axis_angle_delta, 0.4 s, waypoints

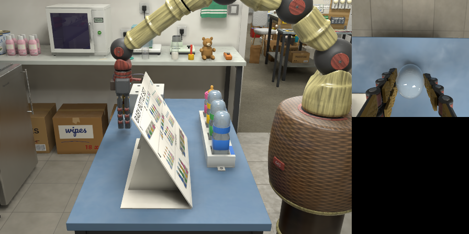R 686 -344 52, 1 0 -100, -29 -96 0, 48. Base. Camera 924 867 578, -32 -86 -39, -94 35 1

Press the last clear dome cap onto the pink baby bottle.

position: -13.9 -3.9 7.9; rotation: 0.02 0.23 -0.97 1.4; gripper: 4.0
base: 0.0 0.0 0.0
